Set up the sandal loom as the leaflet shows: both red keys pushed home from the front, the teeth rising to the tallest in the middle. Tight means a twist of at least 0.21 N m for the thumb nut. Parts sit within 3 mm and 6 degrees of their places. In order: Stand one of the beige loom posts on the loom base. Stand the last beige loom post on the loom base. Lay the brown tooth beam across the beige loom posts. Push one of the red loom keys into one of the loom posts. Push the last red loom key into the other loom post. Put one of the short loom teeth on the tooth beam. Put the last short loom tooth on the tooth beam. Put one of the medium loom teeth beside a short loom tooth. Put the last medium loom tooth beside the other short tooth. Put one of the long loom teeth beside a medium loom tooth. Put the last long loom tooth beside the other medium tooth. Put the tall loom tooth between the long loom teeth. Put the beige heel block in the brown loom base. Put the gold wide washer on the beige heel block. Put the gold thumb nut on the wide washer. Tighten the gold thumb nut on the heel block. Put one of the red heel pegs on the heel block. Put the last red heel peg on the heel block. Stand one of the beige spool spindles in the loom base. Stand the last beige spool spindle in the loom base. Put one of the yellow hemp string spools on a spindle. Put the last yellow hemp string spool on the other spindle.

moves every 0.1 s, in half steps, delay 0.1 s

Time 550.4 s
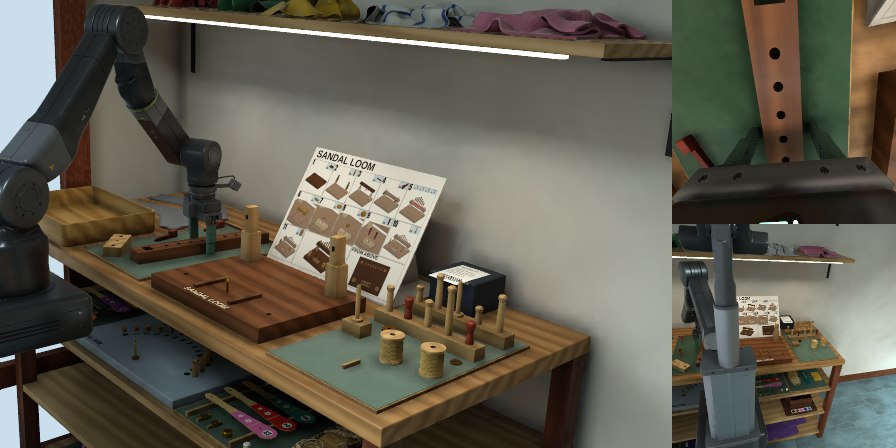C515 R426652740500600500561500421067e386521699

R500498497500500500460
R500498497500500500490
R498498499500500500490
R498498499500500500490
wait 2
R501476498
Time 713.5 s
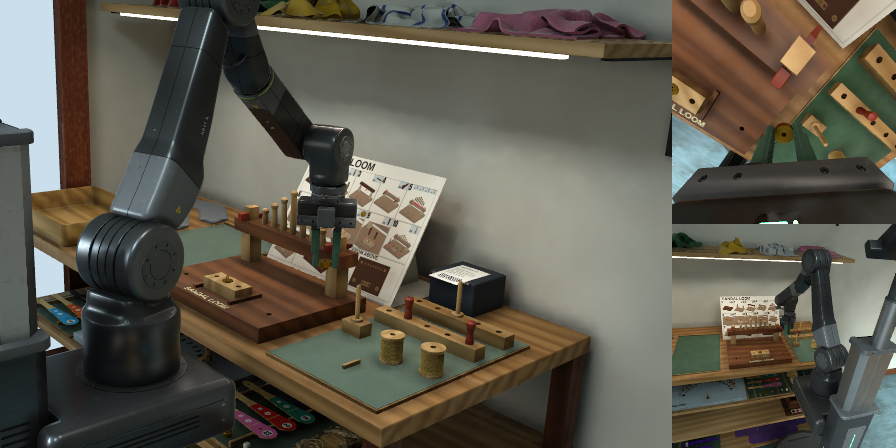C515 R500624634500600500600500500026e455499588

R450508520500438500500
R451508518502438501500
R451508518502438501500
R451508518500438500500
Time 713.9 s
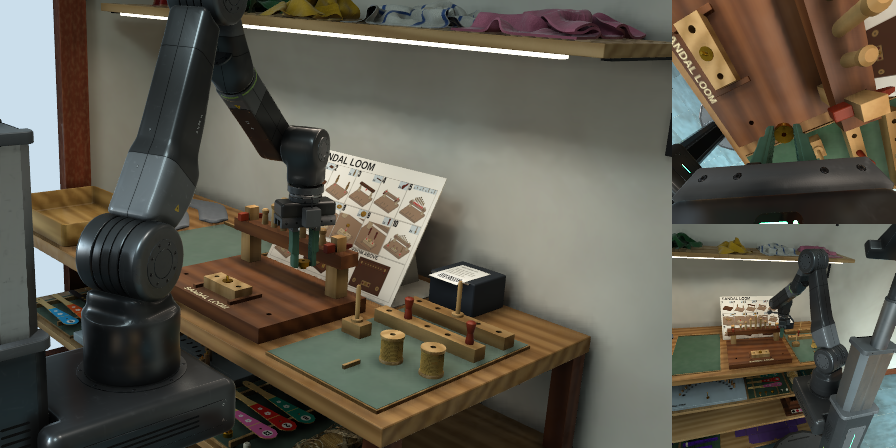C515 R490626638500600500589500545026e450499590

R450510517500440500500
R450512517500440500500
R450512520500438500500
R448512519500438500500
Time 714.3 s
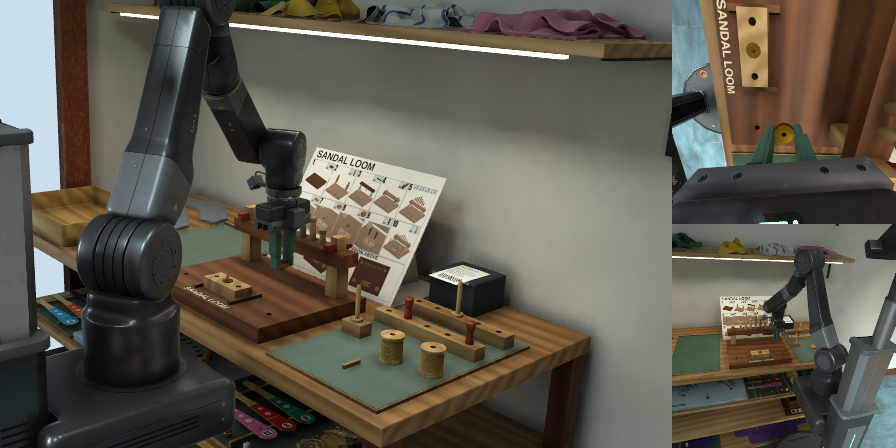C515 R479629643501600500560500580026e446499593

R446512519499438502500
R444512521500438503500
R443514522502438501500
R439516522500442500500
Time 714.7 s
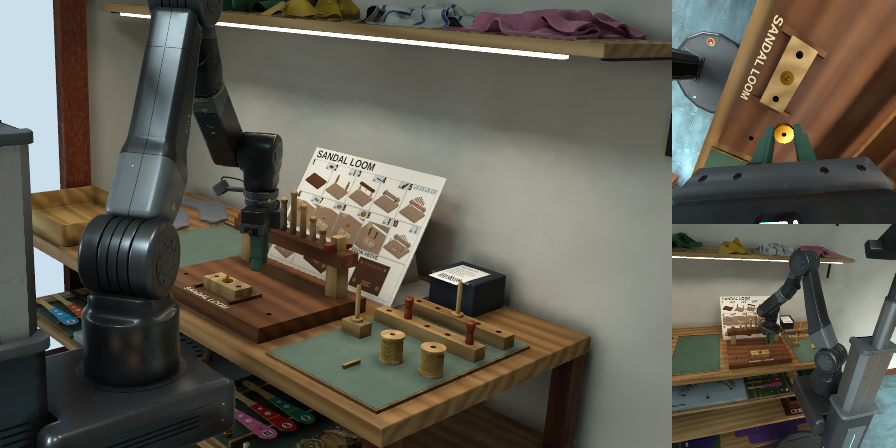C515 R467632648500600500517500598026e441500596

R438514523500446500500
R448512519502458501500
R462508514502472501500
R474506508500486500500
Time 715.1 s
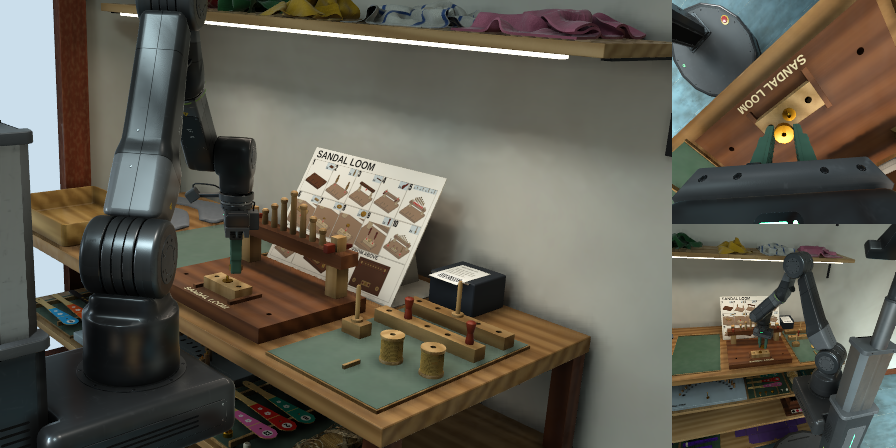C515 R455635652500600500482500598026e435502600

R484502505
R492500501
R497498500502500501500
hold
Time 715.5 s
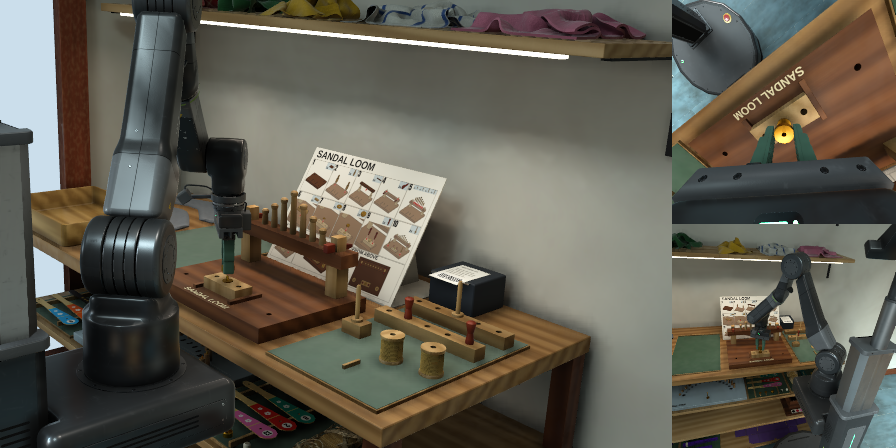C515 R452636654500600500478500598026e433503602

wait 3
R501500496
R502500494
hold
hold
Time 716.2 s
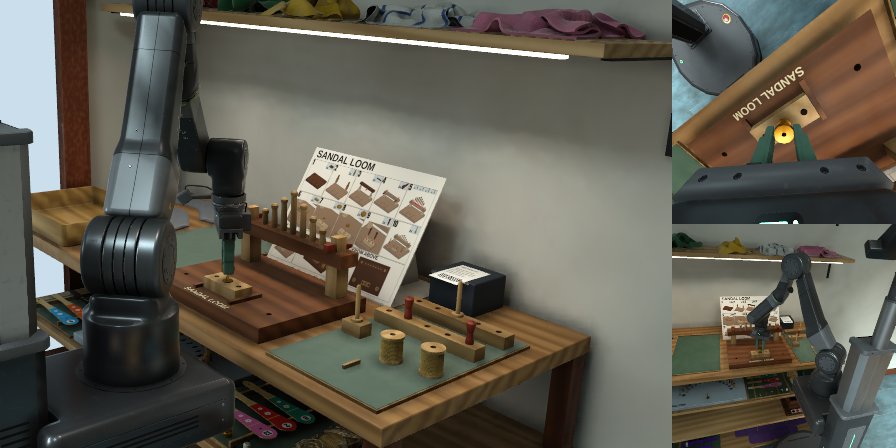C515 R452636653500600500478500598026e433503602

hold
hold
hold
R501498498
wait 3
R498500499
R500502500
R500504500
R501506498
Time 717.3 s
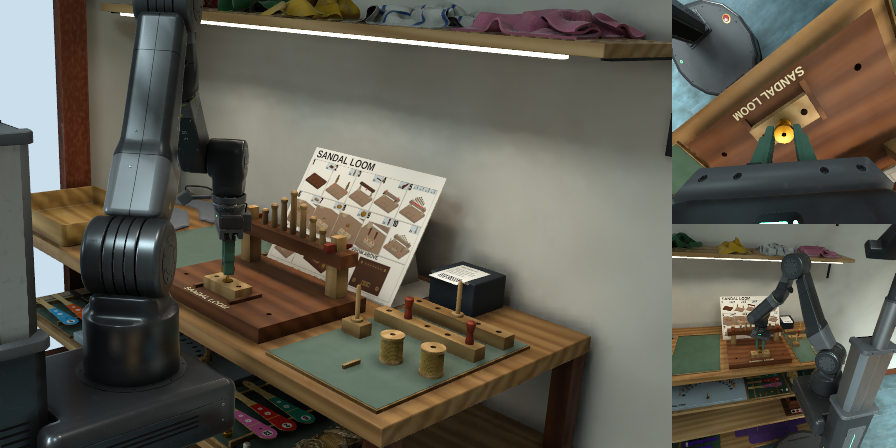C515 R452636654500600500478500598026e433503602

R500508497
R500510497
R500498497
hold
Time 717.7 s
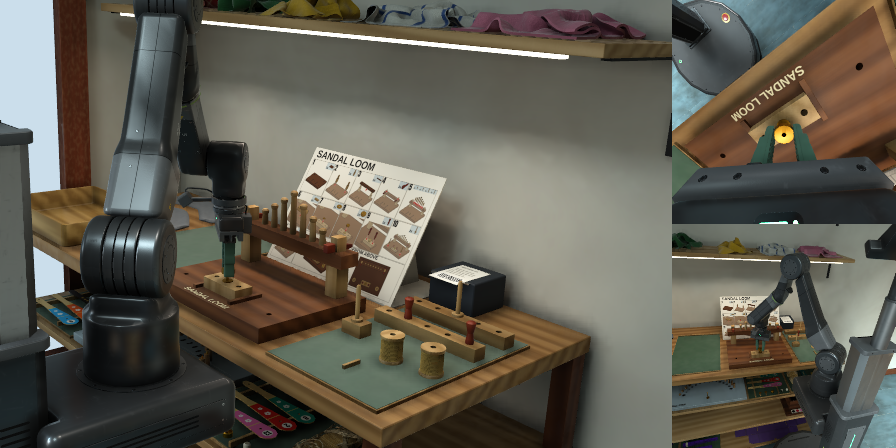C515 R452637654500600500478500598025e433503603

hold
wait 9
R500496497
R500492497
hold
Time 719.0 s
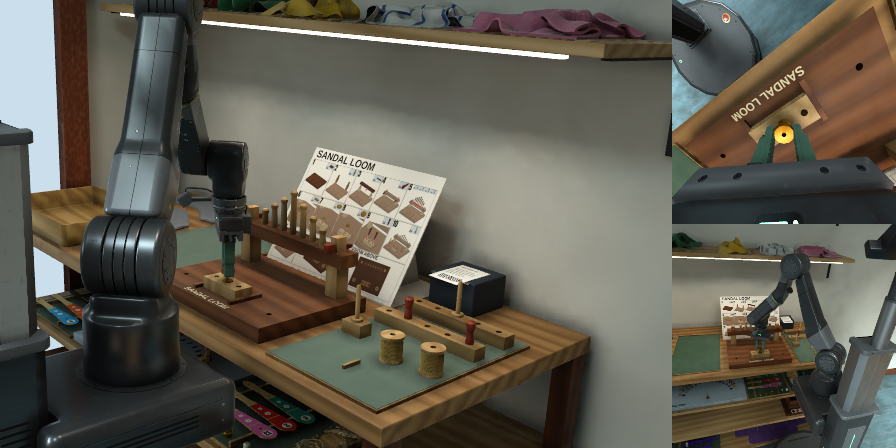C515 R452637654500600500478500598025e433503603

hold
R501500498
R501504498
R500508497
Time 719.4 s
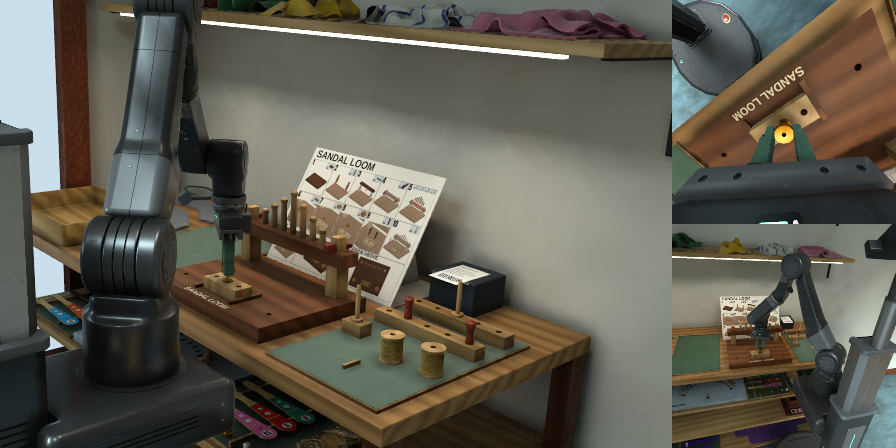C515 R452637654500600500478500598025e433503602

R500508497
R500508497
R501508498
R501504498
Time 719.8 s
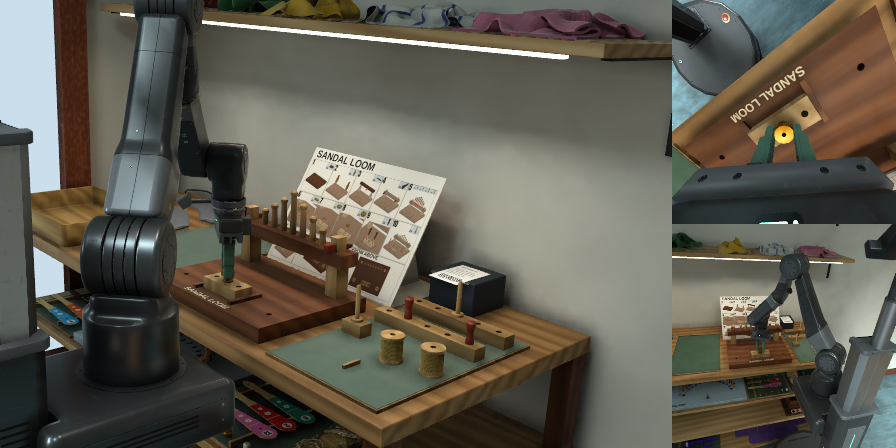C515 R452639653500600500478500598025e433504604

R501498498
hold
hold
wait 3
R501498498500544500500
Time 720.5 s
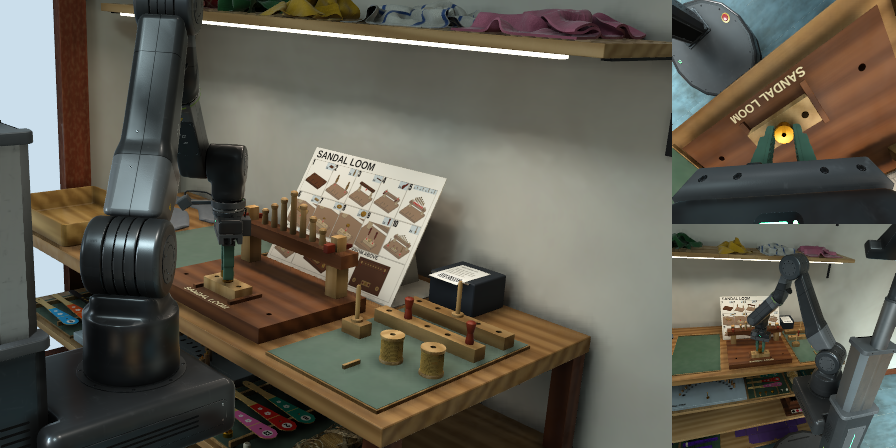C515 R452639653500600500478500598025e433504604

R501498498500586500500
R501498498500604500500
R501498498500606500500
R501498498500606500500
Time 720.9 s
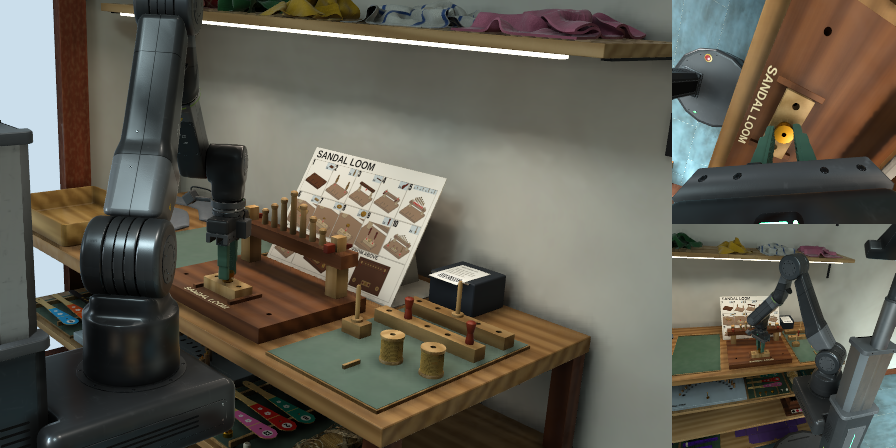C515 R452639653500600500537500593025e433504604

R501498498500606500500
R501498498500606500500
R501498498500604500500
R501498498500604500500
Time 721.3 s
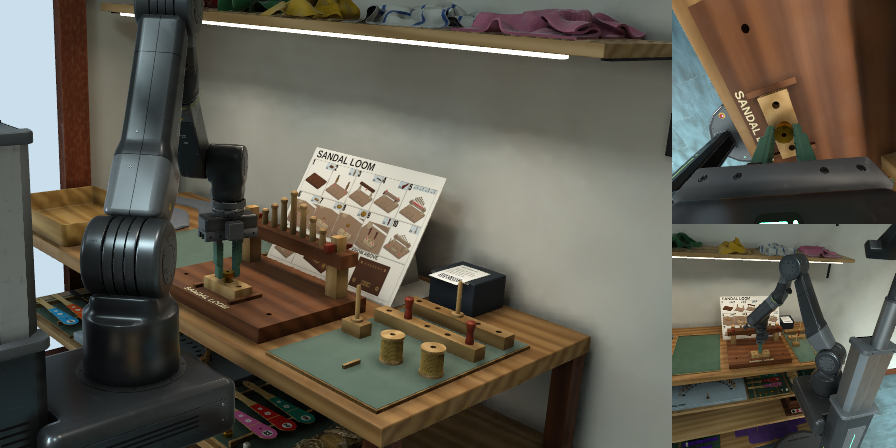C515 R452639654500600500592500539025e433504604

R501498498503606500500
R501498498503606500500
R501498498500606500500
R501498498500606500500
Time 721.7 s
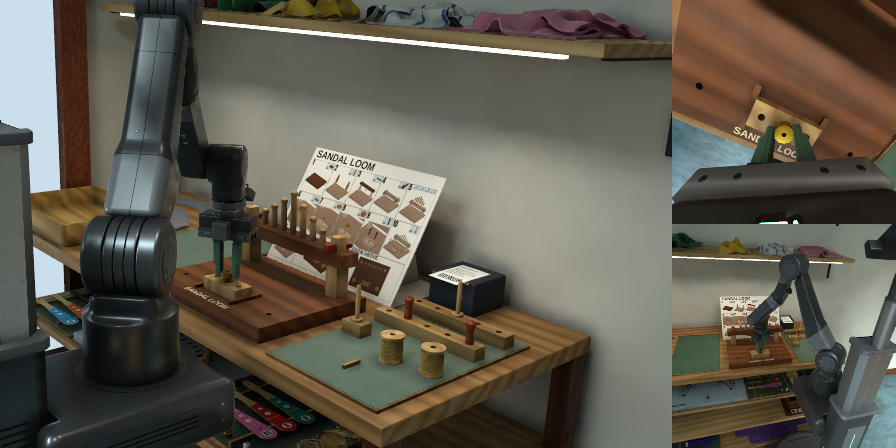C515 R452639654500600500593500463025e433504604

R501498498502606501500
R501498498502606501500
R501498498500606500500
R501498498500604500500
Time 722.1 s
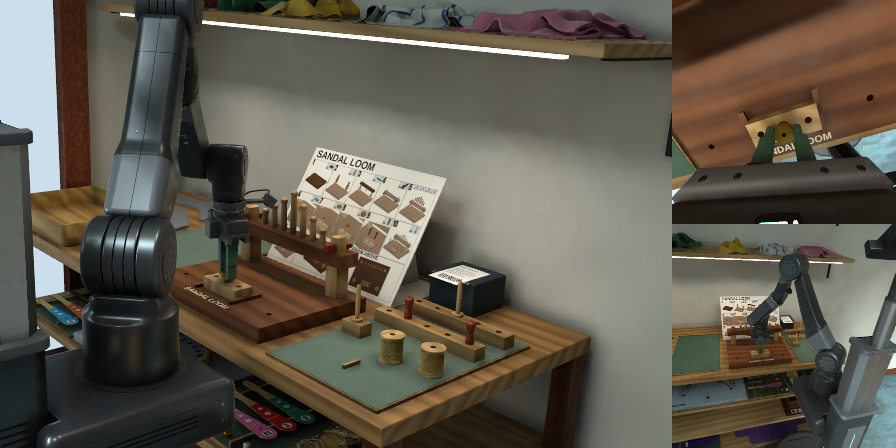C515 R452639653500600500540500408025e433504604

R501498498501604498500
R501498498501606498500
R501498498502606501500
R501498498503606500500
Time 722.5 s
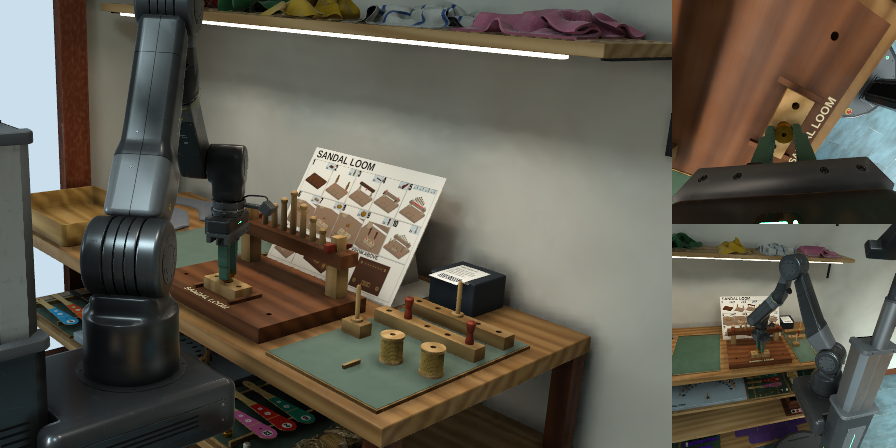C515 R452639653500600500464500407025e433504604

R501498498501606498500
R501498498500606500500
R501496498501598498500
R501496498501562498500
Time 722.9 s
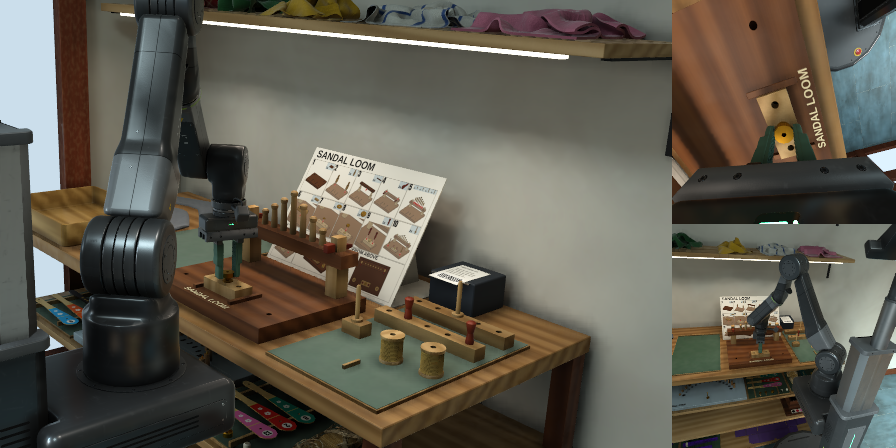C515 R452639653500600500409500459025e433504604

hold
hold
hold
R500498497500500500500
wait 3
R501498498500500500511
hold
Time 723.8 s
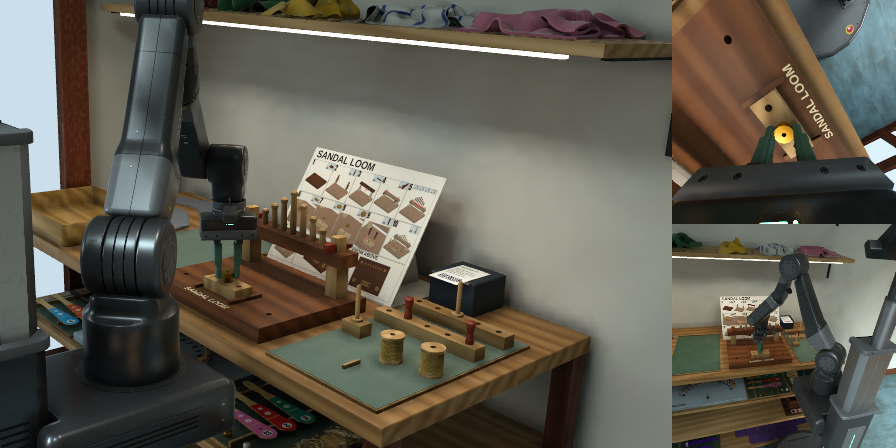C515 R452639653500600500403500477025e433504604

hold
hold
R500498497500482500500
R500498497501440498500
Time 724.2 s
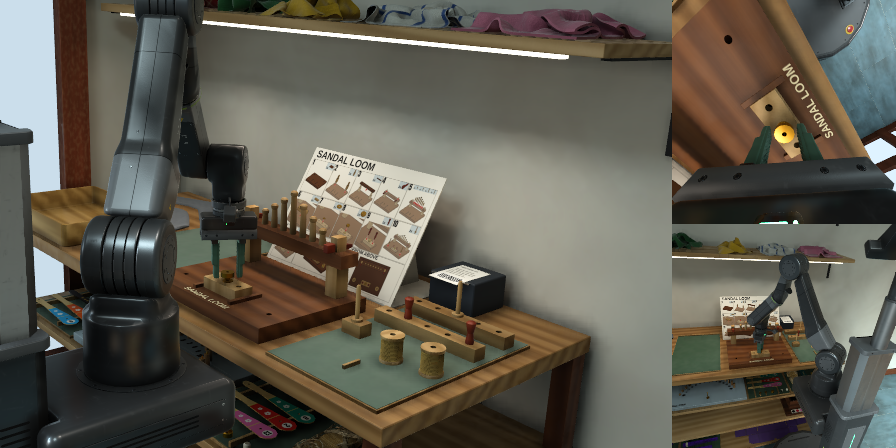C515 R452639654500600500403500475036e433504604

R501498498501404498500
R501498498500390500500
R501498498500388500500
R500500497500388500500
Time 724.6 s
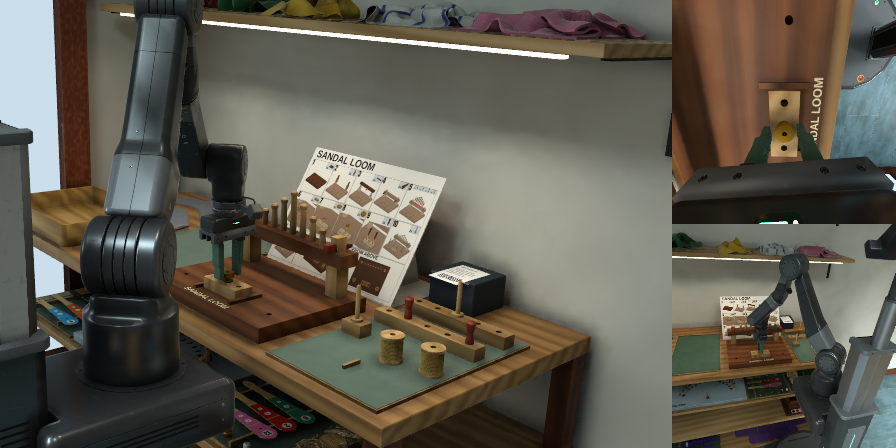C515 R452639654500600500441501419036e433504604

R500500497500388500500
R500498497500388500500
R501498498498388499500
R501498498498388499500
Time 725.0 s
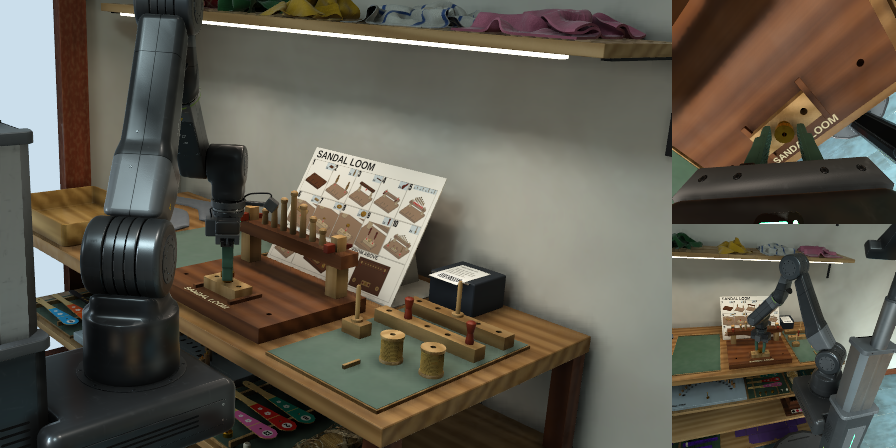C515 R452639654500600501520500402036e433504604

R500500497500388500500
R501498496500388500500
R501498496500388500500
R501498498500388500500
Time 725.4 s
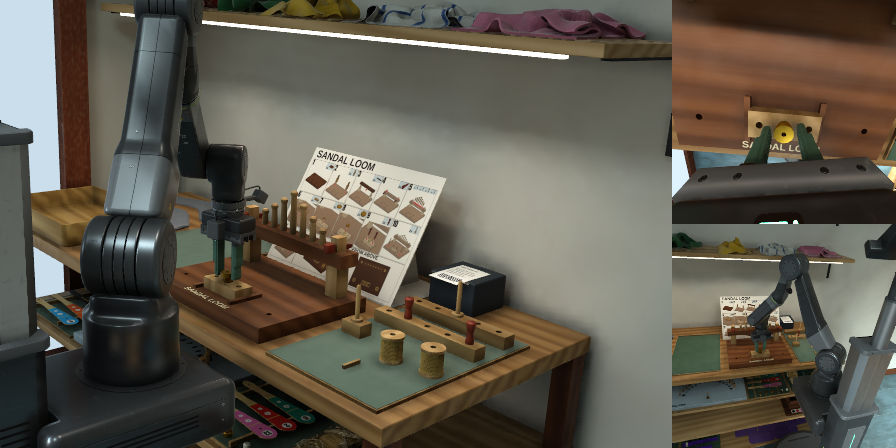C515 R452639653500600500586500449036e433504604

R501498498500388500500
R500500497498388499500
R500500497498388499500
R498498499500388500500
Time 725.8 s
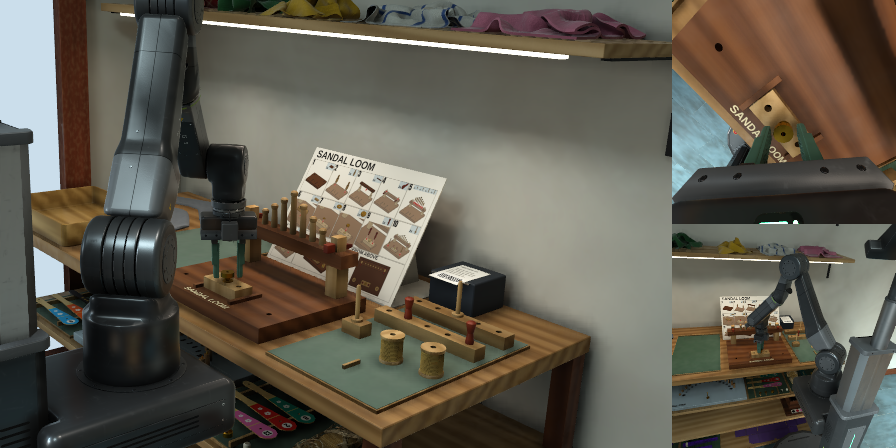C515 R452639653500600500596500529036e433504604

R501498498500388500500
R501498498500386500500
R501498498500388500500
R500498497500388500500
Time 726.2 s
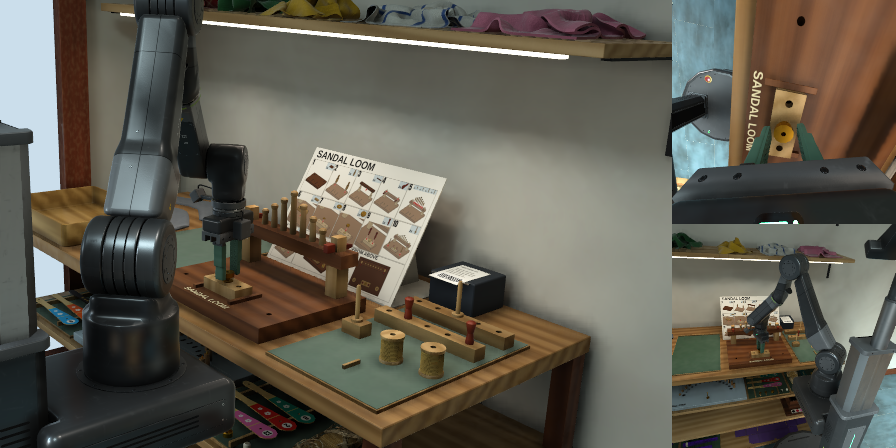C515 R452639654500600500542500591036e433504604

R500498497500388500500
R500500497500388500500
R501500498500388500500
R501498498500388500500
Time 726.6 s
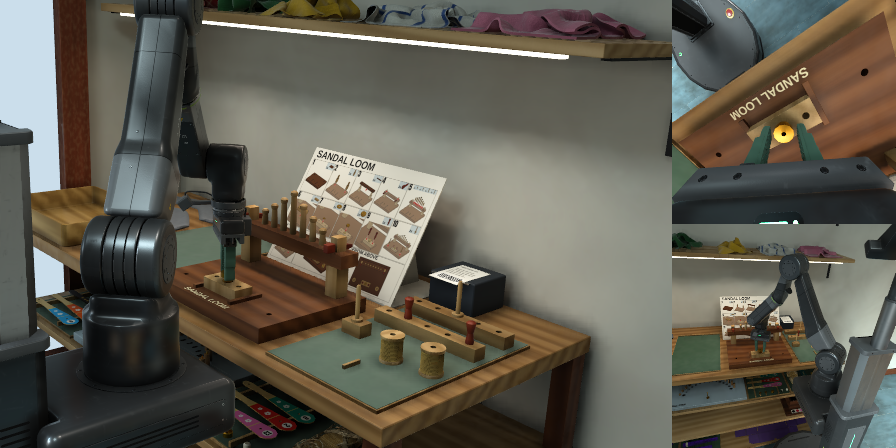C515 R452639653500600500462500592036e433504604

R501498498500402500500
R501498498502434501500
R501500498502466501500
hold
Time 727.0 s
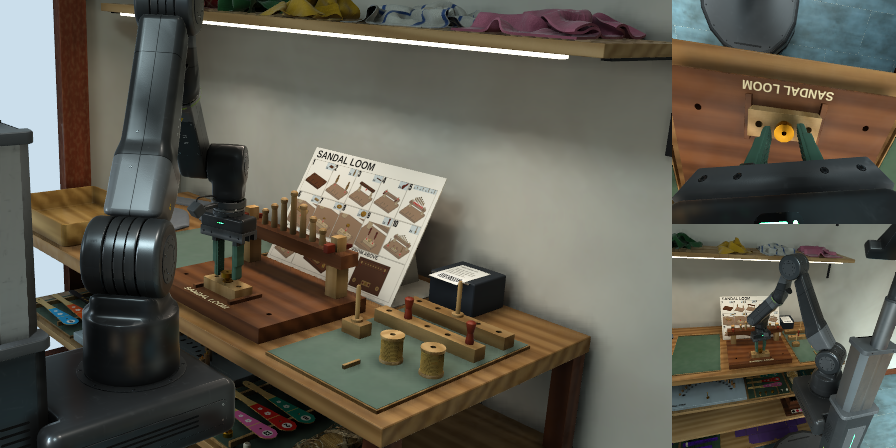C515 R452639654500600500416500554036e433504604

hold
R500498497500500500484
hold
hold
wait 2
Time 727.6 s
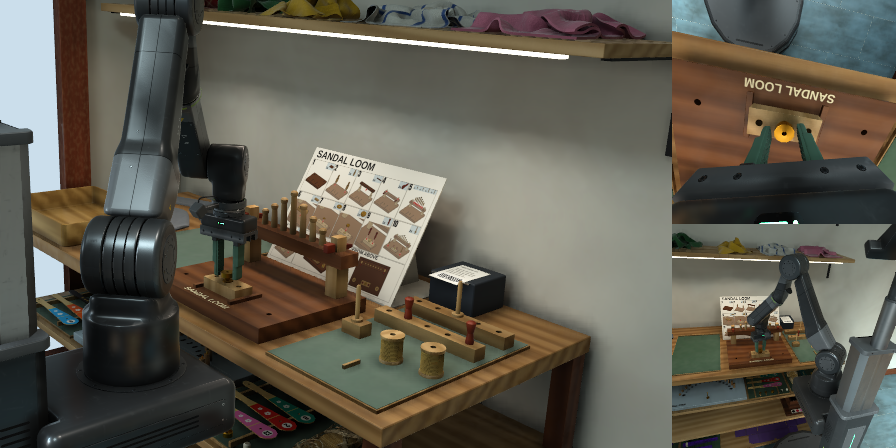C515 R452639654500600500414500552033e433504604

hold
R502500497500504500500
R502500497500536500494
R502500497500576500500
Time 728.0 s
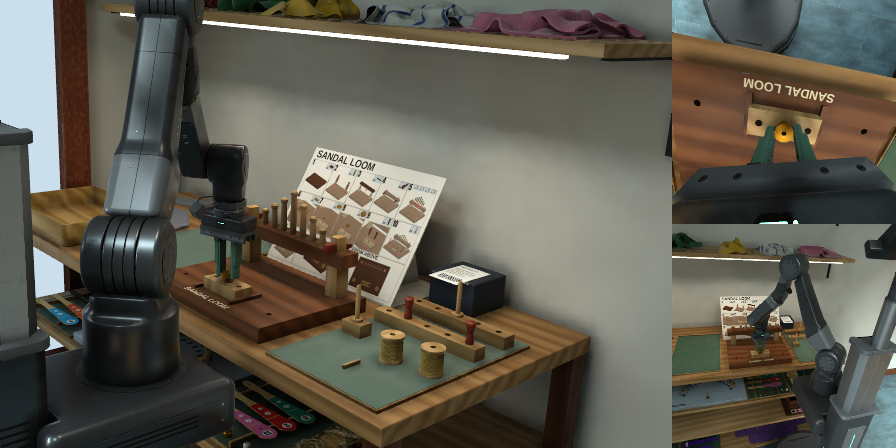C515 R452639654500600500417500555026e433504604

R500498497500600500500
R500498497500606500500
R500498497500606500500
R501498498500606500500
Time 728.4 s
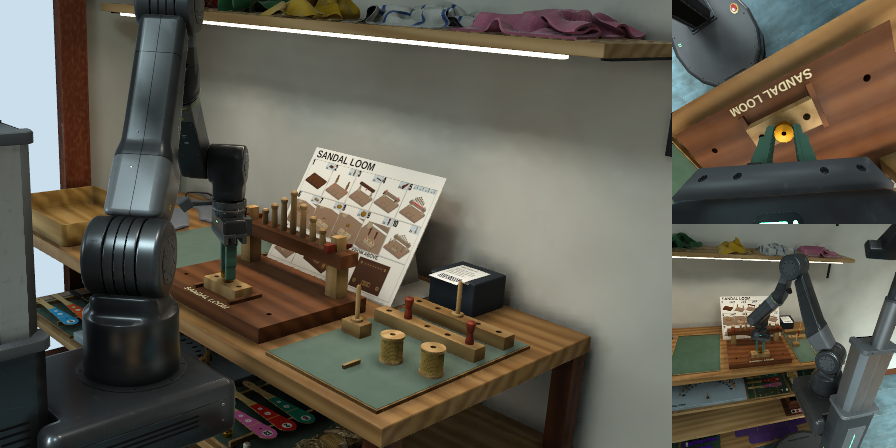C515 R452639654500600500474500597026e433504604

R501498498500606500500
R501498498500606500500
R500498500500606500500
R500498500500606500500
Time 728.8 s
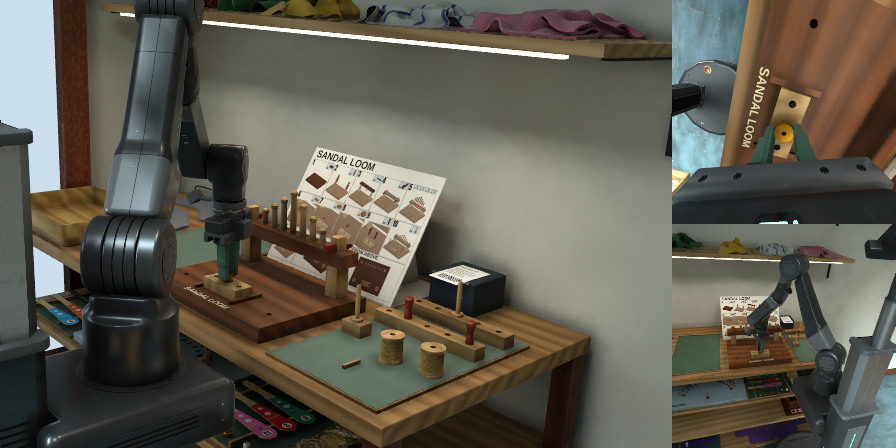C515 R452639653500600500550500587026e433504604

R500498500500606500500
R502498501500606500500
R502498501500606500500
R502498501503606500500
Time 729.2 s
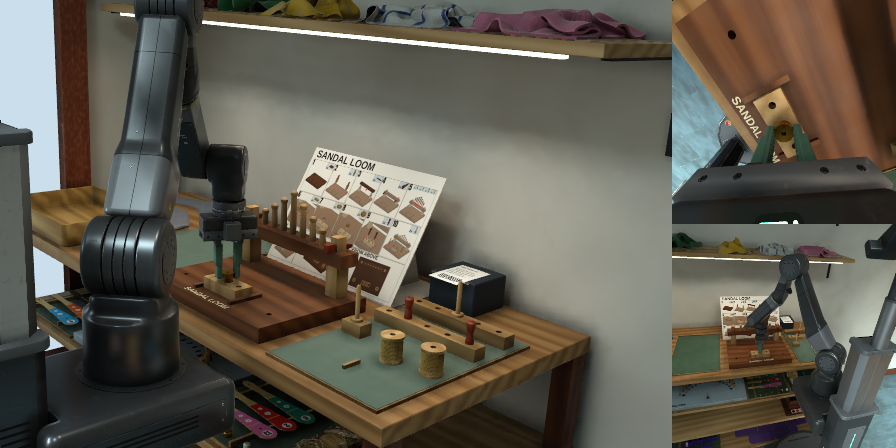C515 R452639653500600500597500526026e433504604

R502498501503606500500
R502498501500606500500
R503498502500606500500
R504498501503606500500
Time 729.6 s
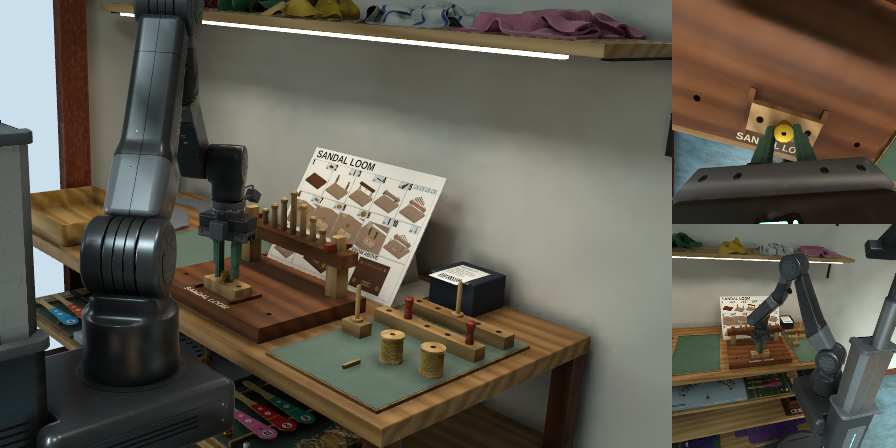C515 R452639653500600499586500450026e433504604

R504498501501606498500
R504498501501606498500
R504498501501606498500
R504498501501606498500
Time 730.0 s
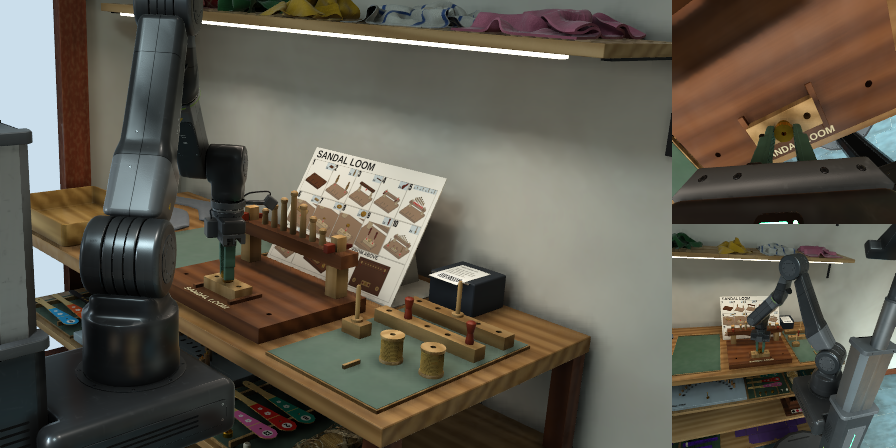C515 R452639653500600500526500403026e433504604

R506498499501606498500
R506498499501604498500
R504498498501606498500
R504498498501606498500
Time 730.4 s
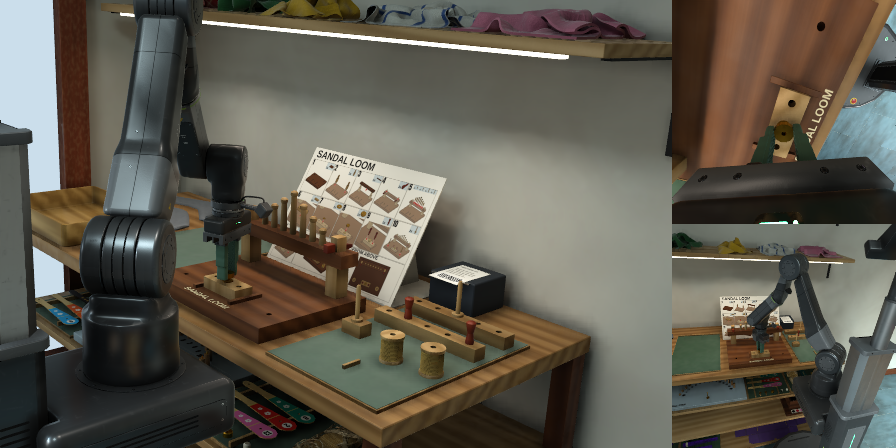C515 R452639654500600500450500413026e433504604

R504498498501606498500
R504498498501602498500
R504498498501570498500
R502498497501530498500
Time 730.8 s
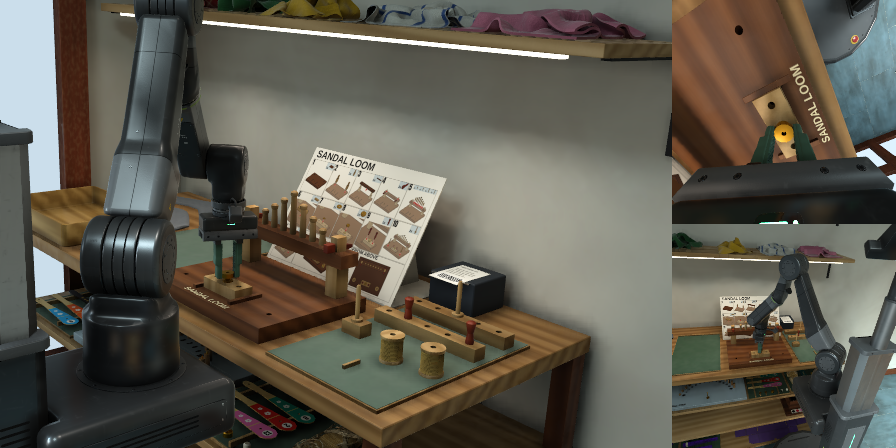C515 R452639654500600500405500470026e433504604

hold
hold
R502498497500498500511
hold
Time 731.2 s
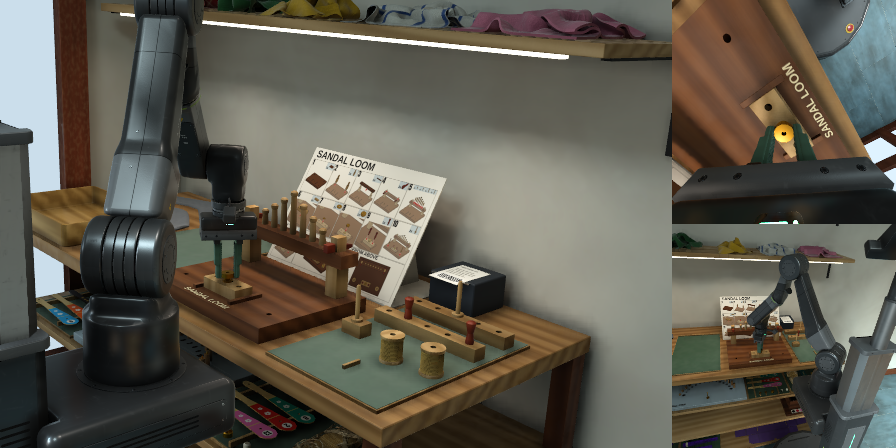C515 R452639654500600500403500477026e433504604

hold
hold
R502498497501496498500
R501498498501462498500
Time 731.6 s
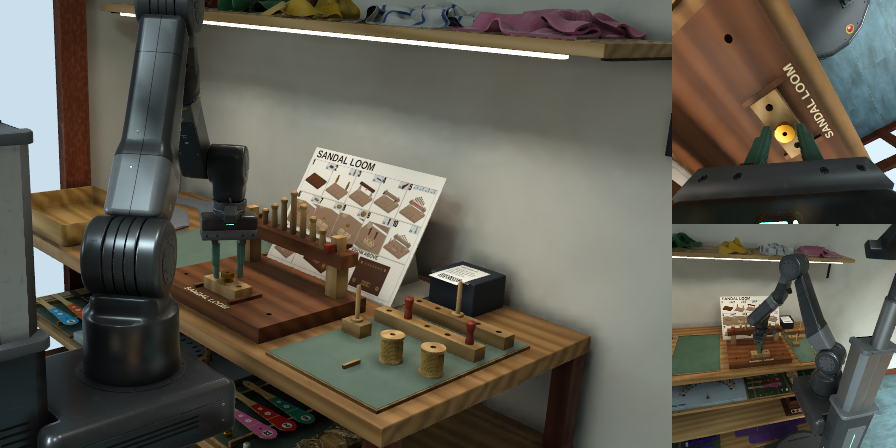C515 R452639654500600500403500476037e433504604

R500498497500418500500
R500498497498394499500
R501498498498390499500
R501500498500388500500
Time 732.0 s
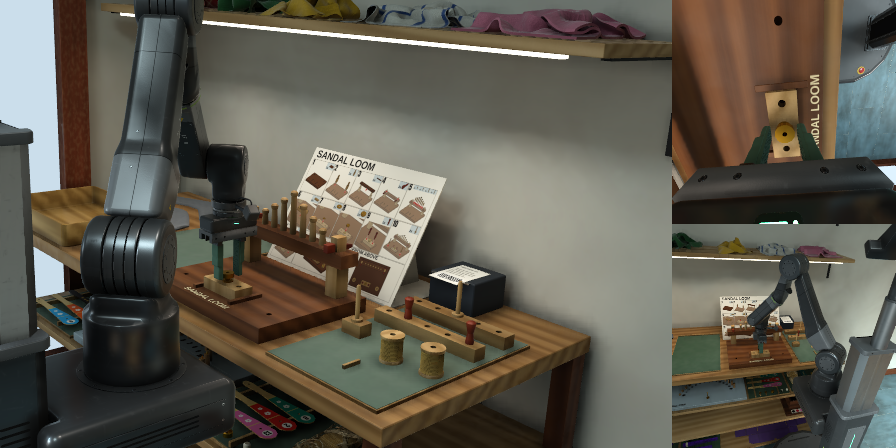C515 R452639654501600500433500426037e433504604

R501500498500388500500
R500498497500388500500
R500498497500388500500
R500498497500388500500
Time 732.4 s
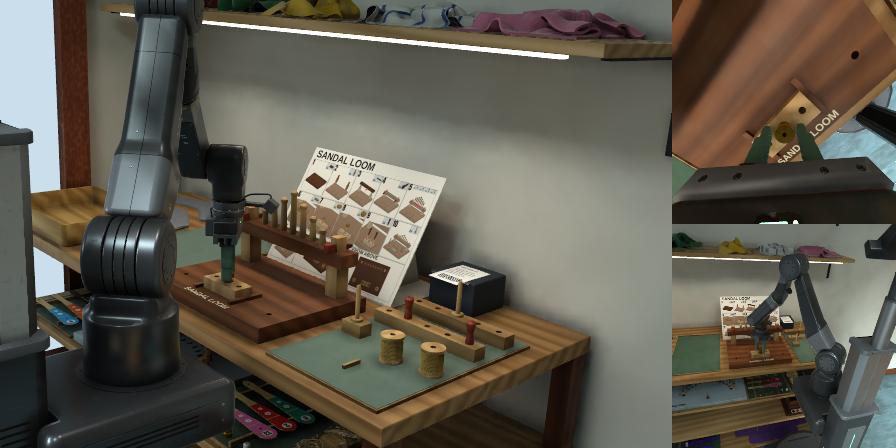C515 R452639654500600500510500400037e433504604

R500498497500388500500
R500498497500388500500
R501500498498388499500
R501500498498388499500
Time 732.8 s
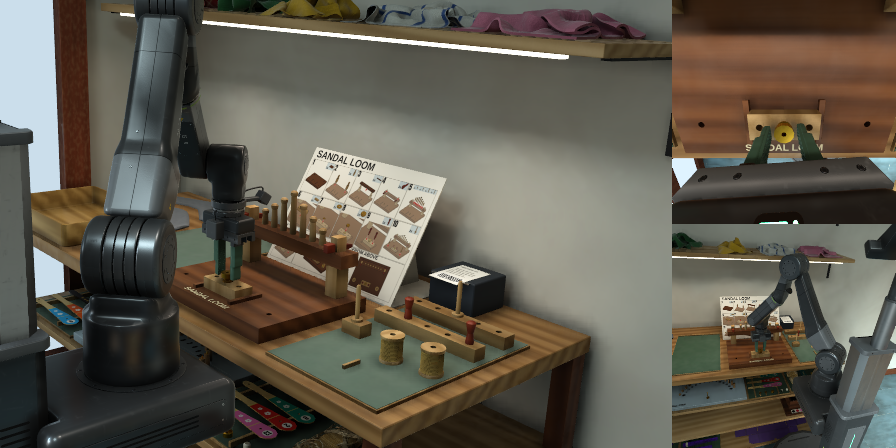C515 R452639654500600500580500440037e433504604

R501498498500388500500
R500498497500388500500
R500498497500388500500
R500498497500388500500
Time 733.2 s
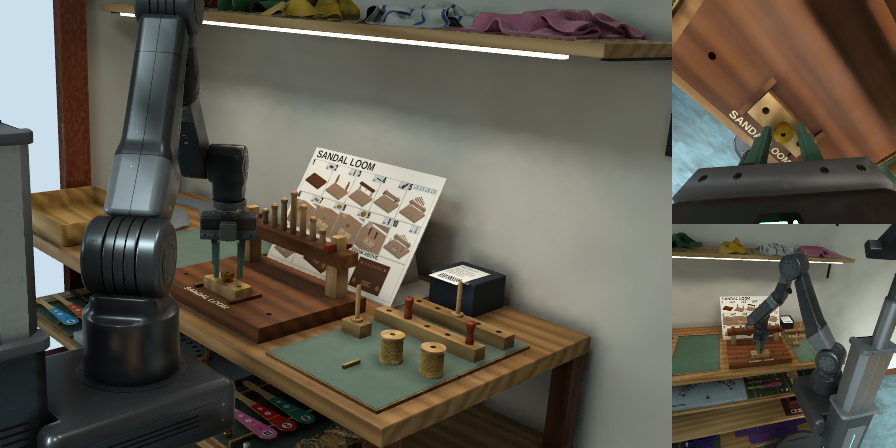C515 R452639654500600500596500529037e433504604

R501498498500388500500
R501500498500388500500
R501500498500388500500
R500498497500388500500
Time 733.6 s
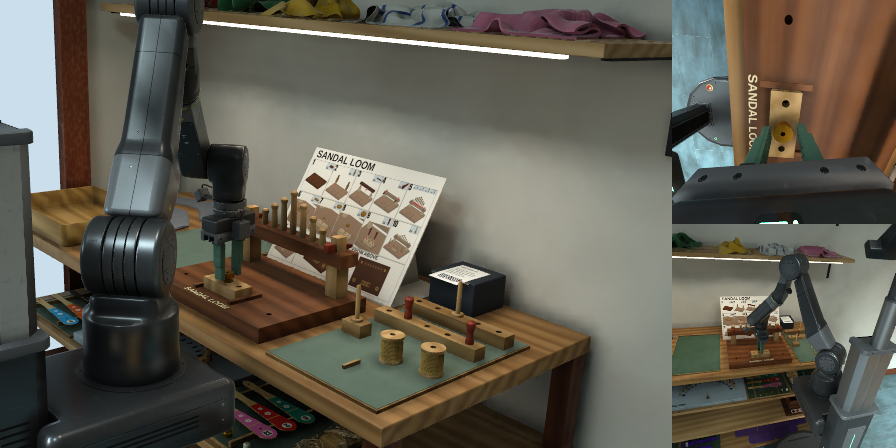C515 R452639654500600500552500585037e433504604

R500498497501388498500
R500498497501386498500
R500498497500386500500
R501498498500388500500
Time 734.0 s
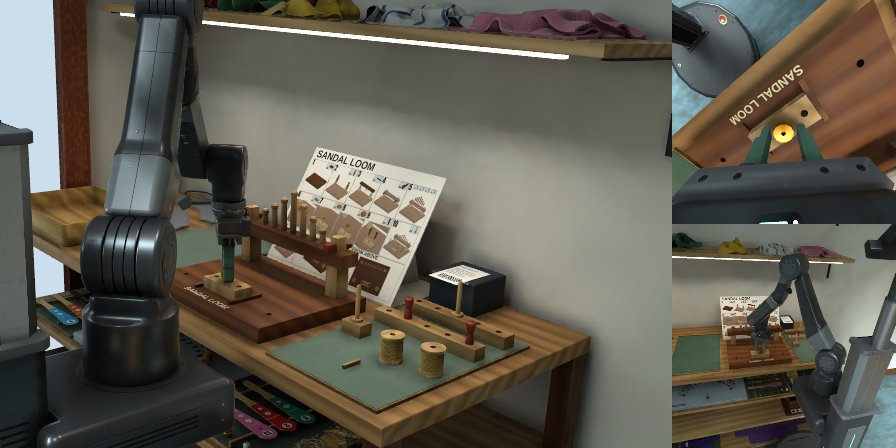C515 R452639654500600500471500596037e433504604

R501500498500392500500
R501500496500418500500
R500500497500452500500
R501500498500480500500
